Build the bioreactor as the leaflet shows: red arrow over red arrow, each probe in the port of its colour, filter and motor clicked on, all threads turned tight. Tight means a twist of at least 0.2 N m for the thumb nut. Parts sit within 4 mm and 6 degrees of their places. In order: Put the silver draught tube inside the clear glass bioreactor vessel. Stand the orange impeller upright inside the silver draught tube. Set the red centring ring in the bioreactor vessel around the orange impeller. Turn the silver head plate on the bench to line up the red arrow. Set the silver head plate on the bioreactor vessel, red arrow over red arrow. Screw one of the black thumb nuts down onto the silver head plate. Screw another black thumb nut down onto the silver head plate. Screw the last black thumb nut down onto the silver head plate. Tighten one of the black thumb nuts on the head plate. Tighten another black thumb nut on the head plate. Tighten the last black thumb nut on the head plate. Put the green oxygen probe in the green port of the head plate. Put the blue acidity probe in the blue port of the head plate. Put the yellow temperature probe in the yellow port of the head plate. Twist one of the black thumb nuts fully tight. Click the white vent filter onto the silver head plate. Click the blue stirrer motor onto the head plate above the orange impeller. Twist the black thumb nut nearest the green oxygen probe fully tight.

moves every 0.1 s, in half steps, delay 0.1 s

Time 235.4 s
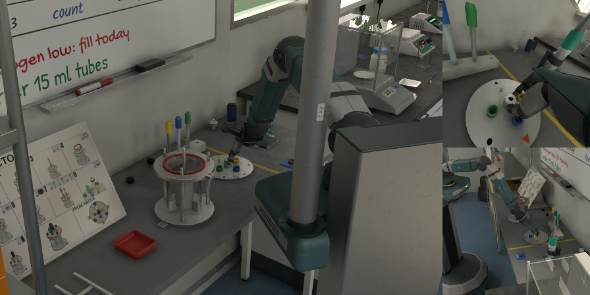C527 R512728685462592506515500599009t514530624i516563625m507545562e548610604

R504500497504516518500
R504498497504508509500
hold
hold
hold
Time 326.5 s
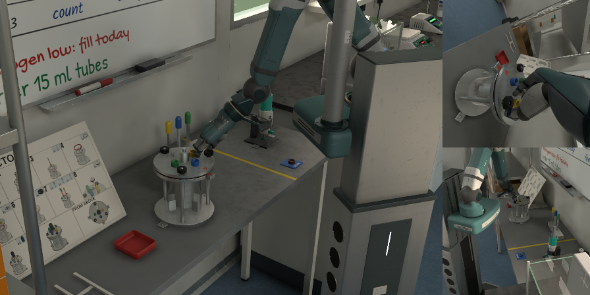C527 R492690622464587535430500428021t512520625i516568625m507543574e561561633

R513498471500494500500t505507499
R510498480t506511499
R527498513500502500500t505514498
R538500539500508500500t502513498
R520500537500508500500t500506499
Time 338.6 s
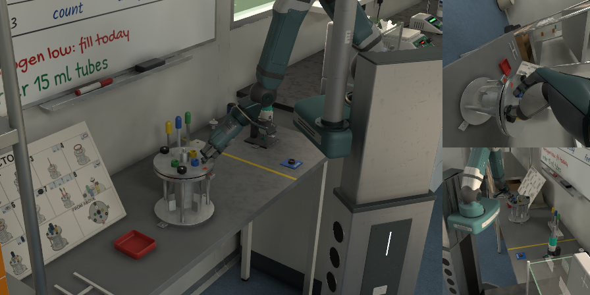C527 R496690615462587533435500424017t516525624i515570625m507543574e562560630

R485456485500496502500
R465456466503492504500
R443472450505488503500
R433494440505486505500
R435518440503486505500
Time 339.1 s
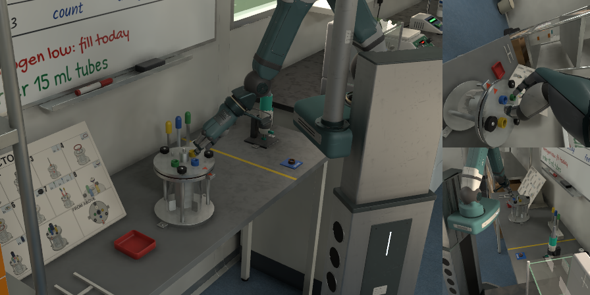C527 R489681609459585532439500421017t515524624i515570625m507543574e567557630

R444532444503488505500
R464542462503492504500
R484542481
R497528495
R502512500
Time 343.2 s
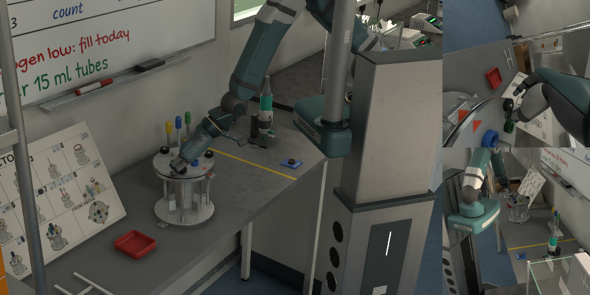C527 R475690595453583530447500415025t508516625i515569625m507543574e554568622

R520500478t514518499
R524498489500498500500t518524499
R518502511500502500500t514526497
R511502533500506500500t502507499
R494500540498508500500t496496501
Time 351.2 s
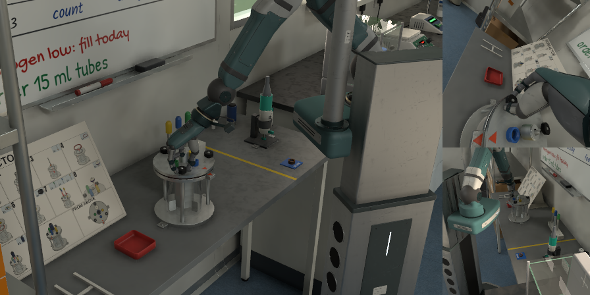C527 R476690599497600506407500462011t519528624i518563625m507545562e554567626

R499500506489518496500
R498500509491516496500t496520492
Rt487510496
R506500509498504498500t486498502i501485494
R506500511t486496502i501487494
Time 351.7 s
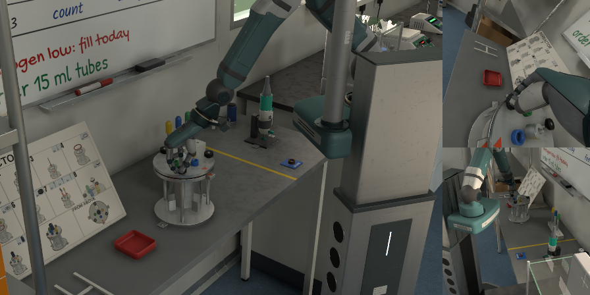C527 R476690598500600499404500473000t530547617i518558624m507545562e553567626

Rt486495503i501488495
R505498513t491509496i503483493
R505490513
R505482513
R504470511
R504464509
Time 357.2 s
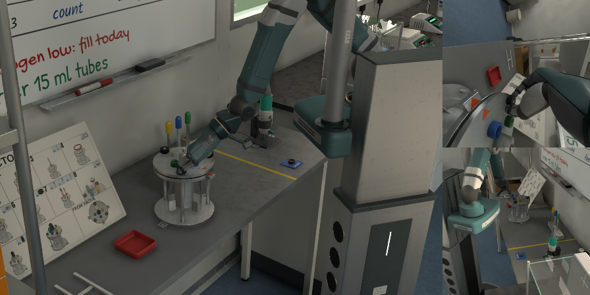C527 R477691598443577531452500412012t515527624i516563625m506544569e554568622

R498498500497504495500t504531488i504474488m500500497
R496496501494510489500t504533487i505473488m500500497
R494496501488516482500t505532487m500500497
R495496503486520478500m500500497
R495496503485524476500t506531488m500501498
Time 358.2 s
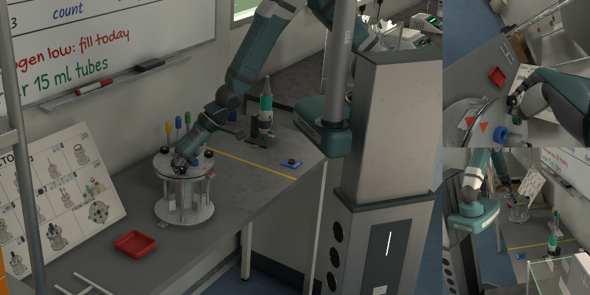C527 R477691598473593526431500428012t512526624i515562625m506545563e555567624

R498498502495510493500
R498498502t509528490i504479492
hold
Rt509529490
Rt512528490
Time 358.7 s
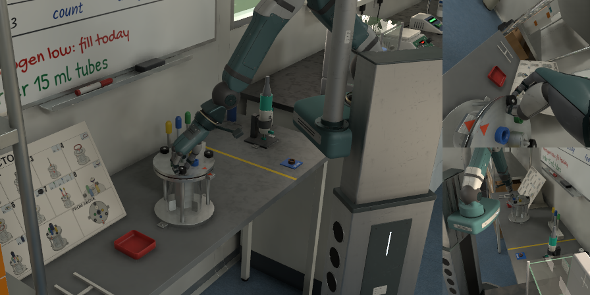C527 R476690598480595523425500434012t513526624i517562625m506545562e554567624

Rt515528490
Rt515528490
Rt512527490
Rt509526490
Rt507525491
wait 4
R500500502496506499500
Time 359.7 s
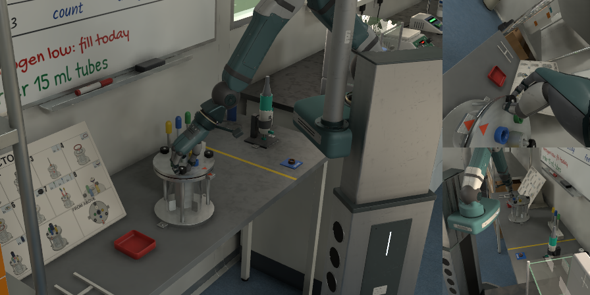C527 R476690598480595524425501434011t522528624i517562625m506545562e554567624

R500500502493512495500
R498500502490516492500
R498500502488518492500
R498498502488518492500
R499498504491514494500
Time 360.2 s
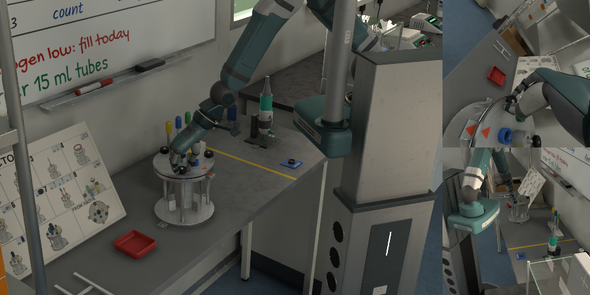C527 R476690598487597519419500442011t521528624i517562625m506545562e554567625

R499500504495510497500
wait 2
Rt504519494i501484494
Rt501507499i500494499
Rt500499500i500501500
Rt501497500i500503500
Rt502496500i501505500
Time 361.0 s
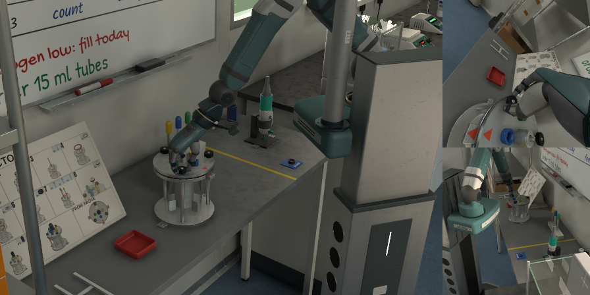C527 R476690598490598516416500446014t519526625i517563625m506545562e554567625

hold
R500498500500500500500t500498500i500502500m500500501
R500498500t497499500i498502500m500499505
Rt496500499i498502500m500498507
Rt496501499m500498507
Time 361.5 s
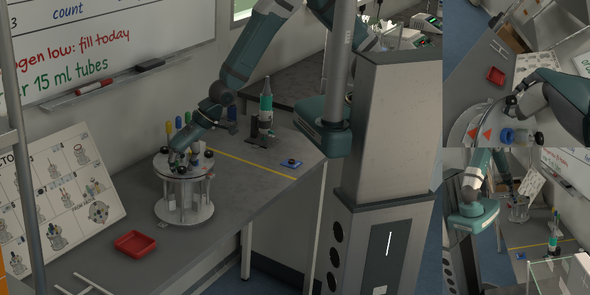C527 R476690598490598516416500446019t520522625i517567625m506545564e554567625

Rt497501500i499502500m500499507
Rm500500505
Rm500500502
R500498500t499501500m500501502
R500480500
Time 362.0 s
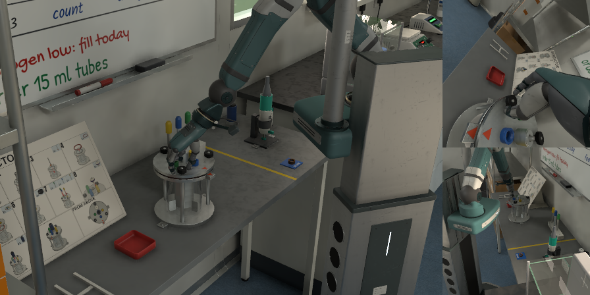C527 R476690598490598516416500446018t516523625i516570625m506543573e554567625

R499462504
R491448524505498503500
R479446547510496508500
R469456567513494512500
R463472579517494513500
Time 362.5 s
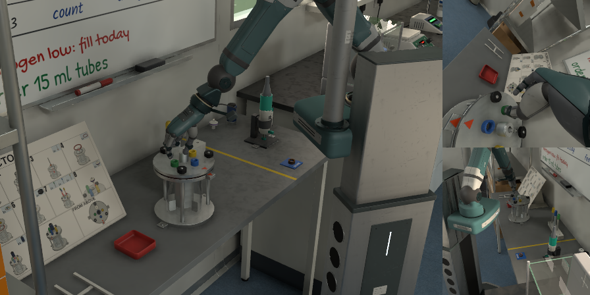C527 R473680605486597520417499445018t515524624i516570625m506544574e559563628

R458490586519494513500
R458508588519494513500
R466536574516494511500
R474556556514496507500
R486562531
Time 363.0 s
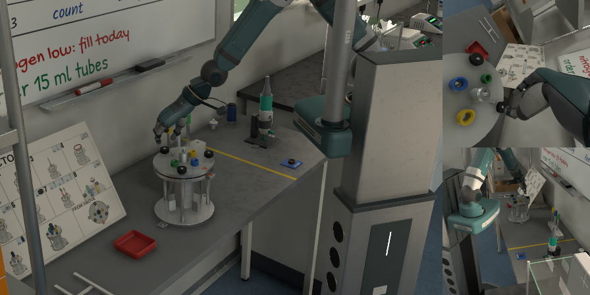C527 R463682624475591533420500440018t515524624i516570625m506544574e555564635

R494552513
R501530504500500502500
hold
hold
hold
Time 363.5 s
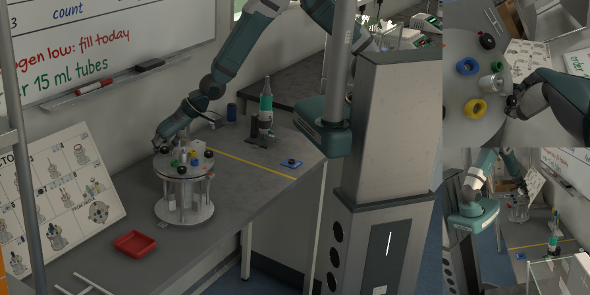C527 R462690627474590535420500440018t515524624i516570625m506544574e548570636

R525500501500498500500
R543500502
R527498505500500500500
R498500511i500495500
R481502518500504498500i500493500
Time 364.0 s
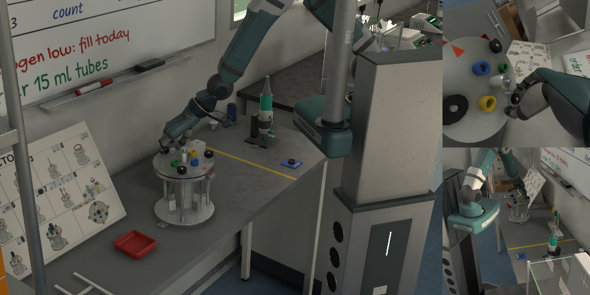C527 R467690628473590535420500439021t515524624i516575626m506544574e551568636

R481500526500506500500i499493499
R487500535500506500500i499493499
R487502537500506500500i498492499
R467502509500502500500i499489499
R447500472500496500500i500489499
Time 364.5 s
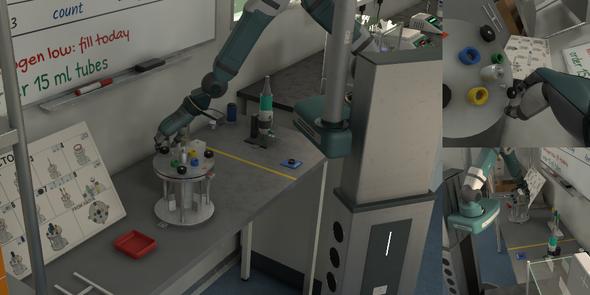C527 R463690633475590536418500442019t515524624i514572626m506544574e549569637

R466500460500494500500i500496499
R499500474500494500500i500502500
R520498478i500504500
R521498473500494500500t506507500i500504501
R514498469500494500500t510509499
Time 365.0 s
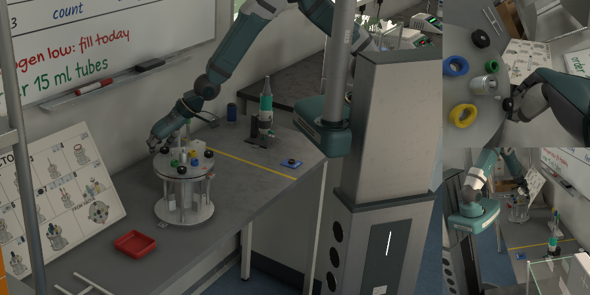C527 R459691626473590534421500439025t507516625i515568625m506544575e547572635

R509498474t512513499
R531498504498502500500t514518499
R554496534500506500500t513521498
R537498544500508500500t504512498
R503498534500506500500t498499500
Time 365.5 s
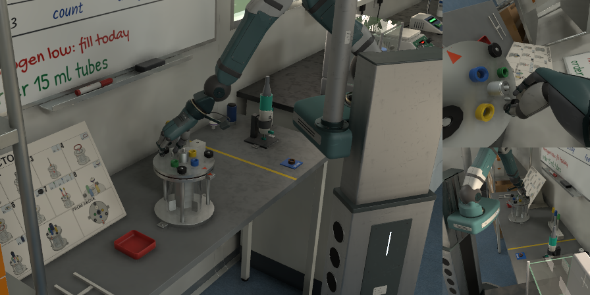C527 R467690626473590535421500438013t520529624i515569626m506544574e550569635

R481502526500506500500t495494501
R478502531500506500500i499498499
R482502544500508500500
R485502550500508500500
R481504547500508500500t499499500i497493499
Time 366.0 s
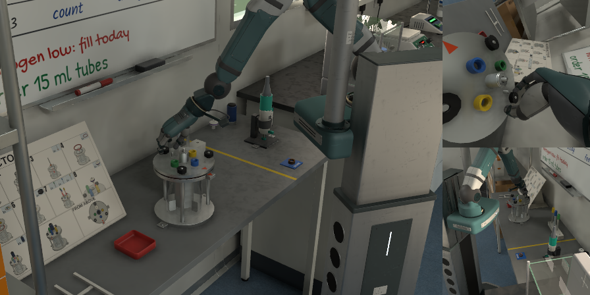C527 R465690629474590535419500441021t516525624i518578626m506544574e550569636

R480504531i498489499
R477498498500500500500i499492499
R476498474500496500500i500499500
R495502462500492500500i500501500
R515502462502490502500
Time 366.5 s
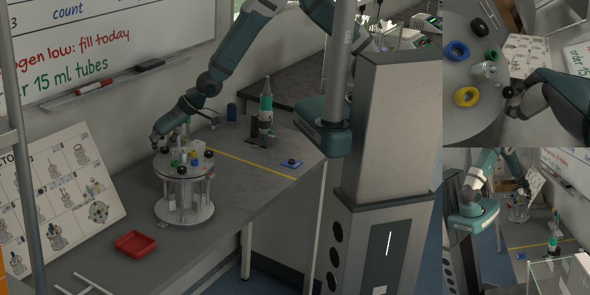C527 R460690633475590536418500443017t515524624i515567625m506544574e548571638

R520500476510482510500
R514500489518476517500i500501500
R507502496523474522500
R506502499523476524500
R504502499515484515500
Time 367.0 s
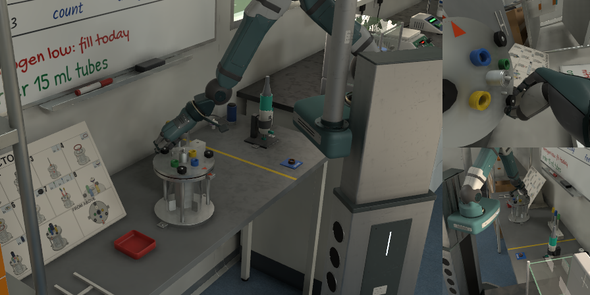C527 R462690627460583540429500430018t515524624i515569625m506544574e548570635

hold
hold
R500500502500500500500
Rt500505500i500495500
Ri500491500
Ri500496500
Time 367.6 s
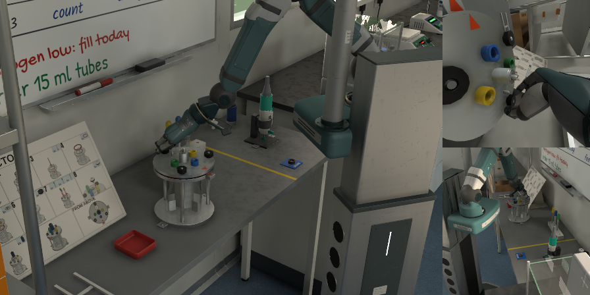C527 R462690627452577543434500425017t515524624i515569625m506544574e548571635

Rt500499500i500498500
Rt501512497i502490497m500500498
Rt502524492i504478492m500500497
Rt503533487i505470487
Rm500500497
Rm500500497
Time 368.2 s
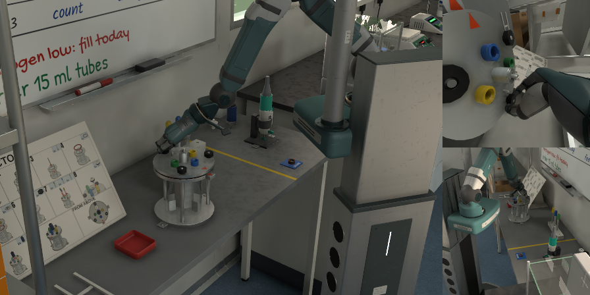C527 R462690628452577543433500425011t516528624i516564625m506544572e548571635

Rm500500497
Rt502530488m500500497
Rm500500497
R500500498495504497500
R498498500492508491500m500500497
R498498500487514484500
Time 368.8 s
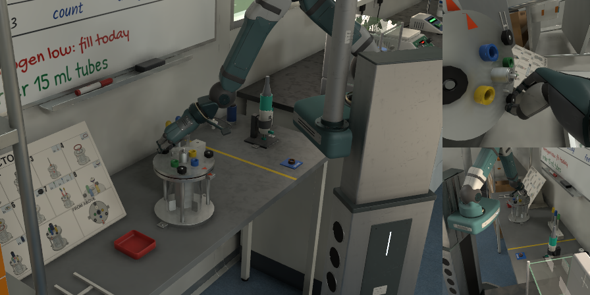C527 R462690628454578542432499427010t517529624i517564625m506544567e548571635

R496498501482518481500
R496498501480522482500m500501498
R496498501478524482500
R496498503478526484500
R496498503481524485500
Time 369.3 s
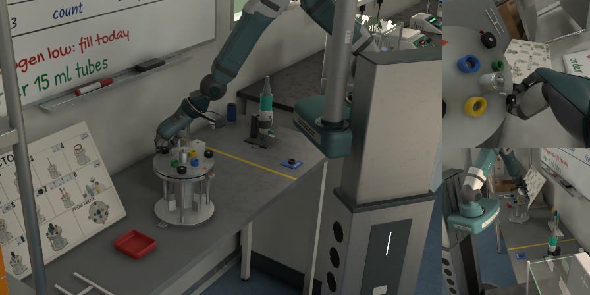C527 R462690628474590534420500440010t514529624i517563625m506545564e549570636

R496498503484520489500
R499498504488516492500t507530489i503473488m500500499
R499498504493510495500
Rt509529489i503474489
R501498504
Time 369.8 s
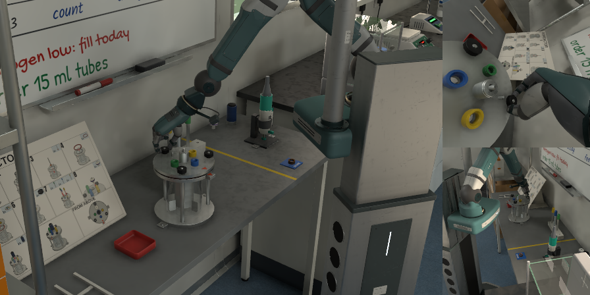C527 R462690627485595527412500452011t511528624i516562624m506545563e548570636

Rt510528489i504477490
Rt514528490i504477491
Rt517527490
hold
hold
Rt512527490
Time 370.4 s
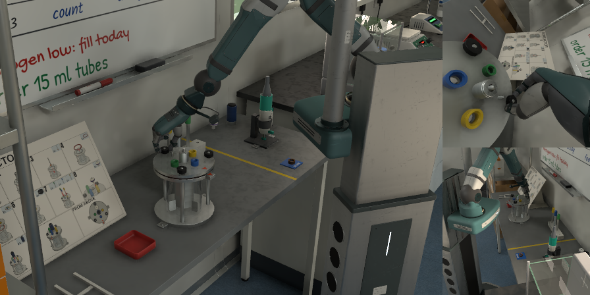C527 R462690628485595527412500452011t517528624i515562625m507545562e548570636

hold
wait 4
R501500504496506499500
R501500504493510497500
R499498506489516494500
R499498506487520494500
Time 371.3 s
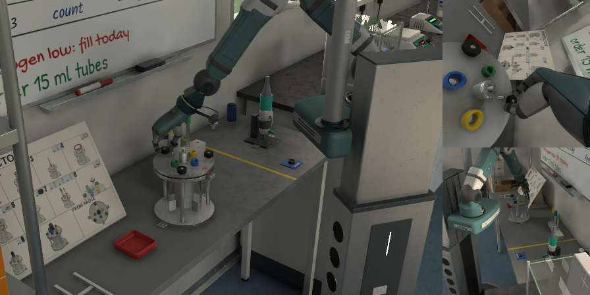C527 R462690628487596526411500454011t519528624i516562625m507545562e548570636

R499498506487518494500
R499498506489516496500
hold
hold
Rt501523491
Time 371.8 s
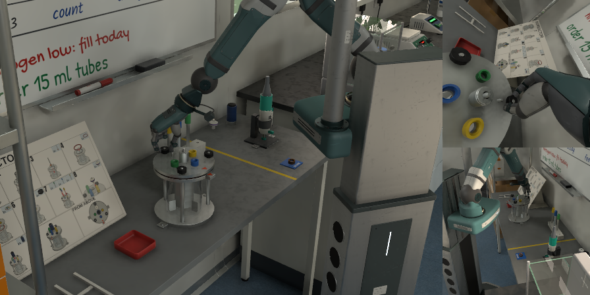C527 R462690627493598518406500465008t524531624i516562625m507545562e548571637

Rt493518493
R506498509t487502500i503482492
R508490509t487495503i503484494
R506480511500502500500t487493504i502485494
R507470513t491507497i504481491
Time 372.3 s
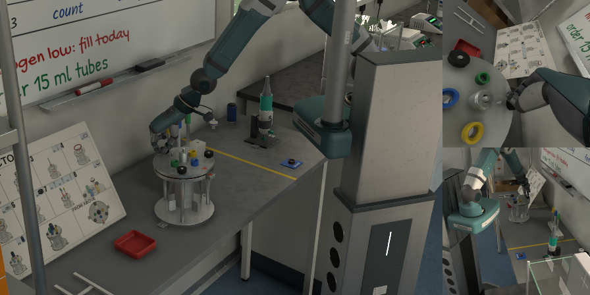C527 R461690627494598518406500466000t529549617i516558624m507545562e548571637

R507464513
R506474511
R500490500t497508496
R497500495
R499500496500500500500
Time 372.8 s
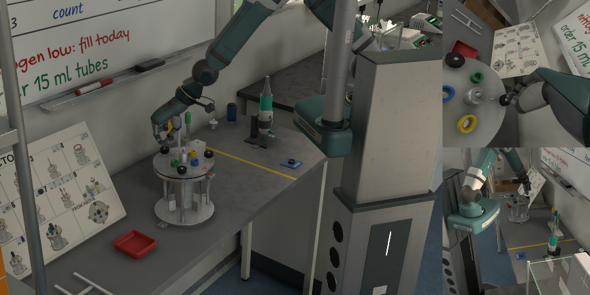C527 R462685629494598518406500467000t528548618i524553623m507545562e551568638

Rt491485505i497495497m500499508
Rt491474506i493517503
Rt491476505i493519504m500499507
Rt491484503m500500506
R501498504i496507501
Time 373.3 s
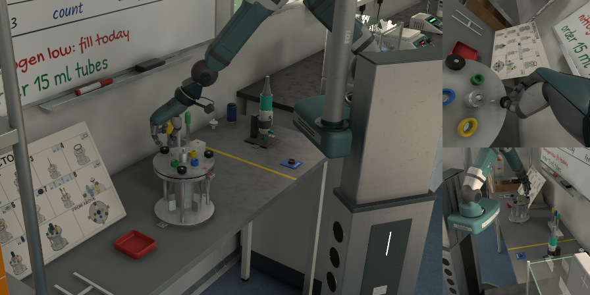C527 R462685628494598518406500467011t521528623i519564625m507544570e551568638

hold
Rt499500500
hold
Rt500501500
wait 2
R501502496511486504500
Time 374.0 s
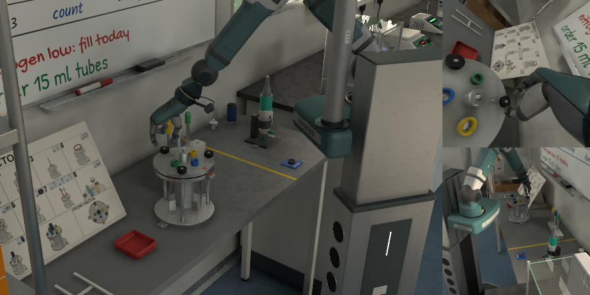C527 R462685628494598518406500467020t515523624i515571626m507544574e551568638

R503502493520470510500
R505504493527462515500
R505504495530460518500
R507504496531460520500
R507506496531462524500
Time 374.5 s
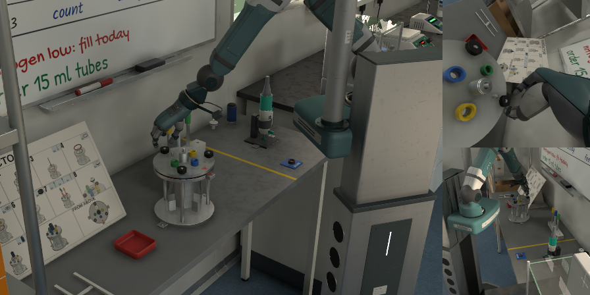C527 R462685628476591533418500442020t515523624i515571626m507544574e551567636

R507506496529468525500
R505510497525474526500
R504520499516484517500
R502532500
R500526500
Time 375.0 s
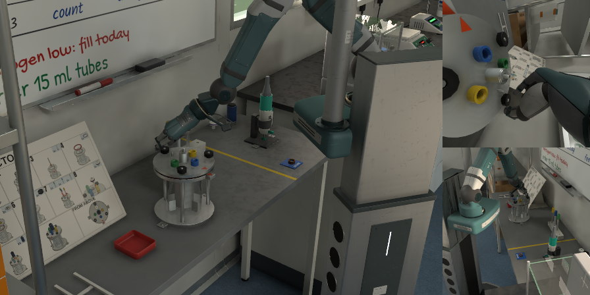C527 R462688627452576543434500425020t515523624i515571626m507544574e550569635

R500512500
hold
hold
hold
Rt499505500i500493499
Rt499510500
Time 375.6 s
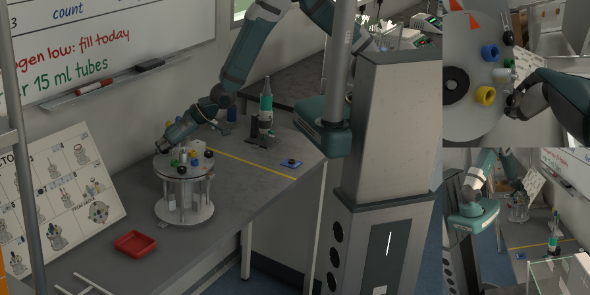C527 R462690627452577543434500425020t515523624i515571626m507544574e548571635

Rt500510500i500493500
Rt500498500i500496500
Rt501506498i501495499
Rt502518494i503483494m500500498
Rt503531489i505474489m500500497
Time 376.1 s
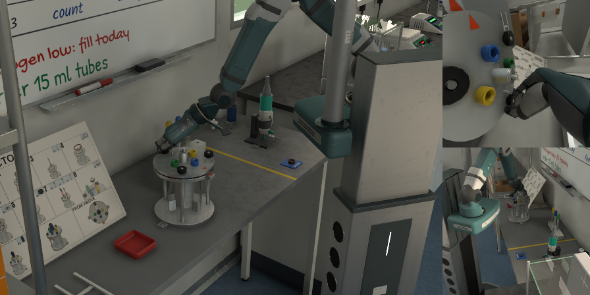C527 R462690627452577543434500425013t515526624i515564625m507544574e548571635

Rt503533487i505472487
Ri504471487m500500497
Rm500500497
Rm500500497
Rm500500497
hold
Rt503532487m500500497
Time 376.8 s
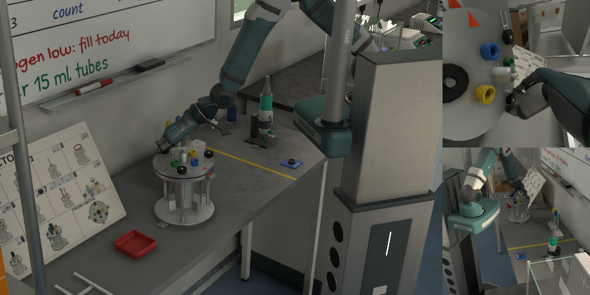C527 R462690628452577543433499426011t515528624i517563625m507544567e548571635

R502500498497504495500
R500498500492508489500t504532487m500500497
R498498500487514484500
R498496500482518481500
R498496500480522482500i503472487m500501499
